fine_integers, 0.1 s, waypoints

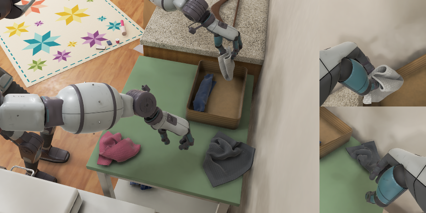R 901 -210 121, 0 0 -100, 100 9 0, 34, tips 21 31 153, 30 85 154, 6 85 154. L 1048 236 196, 26 -1 -97, -96 4 -26, 5, tips 23 -44 153, 29 -70 154, 6 -68 154. Camera 1004 -855 1079, -16 63 -76, 97 23 -1
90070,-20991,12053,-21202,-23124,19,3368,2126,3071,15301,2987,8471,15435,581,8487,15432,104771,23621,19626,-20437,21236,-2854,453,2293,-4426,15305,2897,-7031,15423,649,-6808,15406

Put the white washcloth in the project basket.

90141,-20995,12032,-21214,-23098,33,3375,2139,3035,15308,2985,8450,15448,577,8501,15414,106870,24247,18905,-20435,21231,-2702,0,2359,-6834,14401,2931,-5733,14898,679,-6046,15035
